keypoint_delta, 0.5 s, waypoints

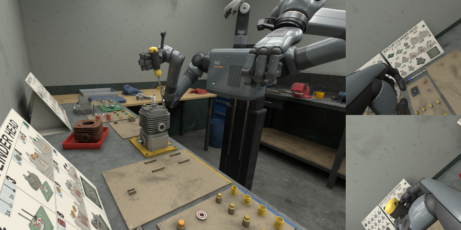R -70 8 730, 36 8 -93, -92 21 -34, 25, tips 17 25 123, 25 66 125, 6 66 124, -14 65 121. L 203 61 440, 0 100 0, 77 0 64, 6, tips 17 -30 108, 25 -62 109, 6 -44 75, -13 -40 66. Base. Camera 379, 1 29 96, 100 -4 0

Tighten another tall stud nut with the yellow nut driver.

R475507489546487538582479532t506545479i498473489m500486495r500494498 L499500500504500504498500498t500499499i500501500m500501500r500500499 B500500500
